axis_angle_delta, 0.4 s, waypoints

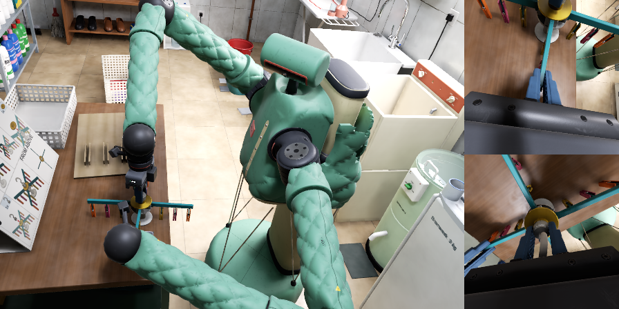R 574 267 946, 0 0 -100, -34 -94 0, 25. L 592 404 914, -8 -65 -76, -99 12 0, 7. Base. Camera 559 1081 1770, -23 -75 -62, -97 19 13

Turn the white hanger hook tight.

right position: 0.0 -0.1 0.0; rotation: -0.01 0.00 -1.00 46.7; gripper: 0.0
left position: 0.0 0.0 0.0; rotation: -0.03 -0.05 1.00 0.6; gripper: 0.0
base: 0.0 0.0 0.0
